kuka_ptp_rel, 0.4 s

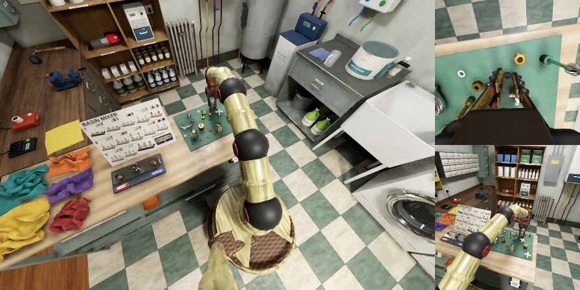R joints 8 55 15 49 0 60 -8, 817 -113 28, 0 0 -100, 0 -100 0, 22. Torso joints 246. Base. Camera 43 165 860, 46 -19 -87, -38 -93 0

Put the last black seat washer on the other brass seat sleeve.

PTP_REL {A1 -0.02, A2 0.31, A3 -0.22, A4 -0.31, A5 0.08, A6 0.40, A7 -0.03}
GRIP(9.6)
